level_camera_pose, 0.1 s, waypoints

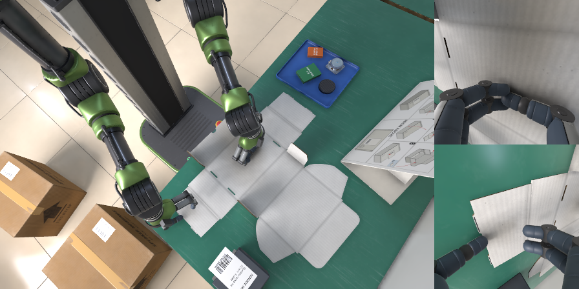R -184 827 61, 50 86 12, 63 -45 63, 46, tips 0 -34 130, 12 29 131, -12 29 131. L 9 845 230, -17 89 -42, 64 42 64, 0, tips 0 2 125, 12 -5 126, -12 -2 129. Base. Camera 846, -10 94 32, 99 11 0
R454707265550586512563455563046t500500500i500500500m500500500 L502711308483589458564542564000t500500500i500500500m500500500 B500500500

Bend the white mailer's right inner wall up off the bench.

R455706266551585514562452562045t500501502i500501500m500501500 L502713308483589458564542564000t500498498i500504501m500502499 B499500500
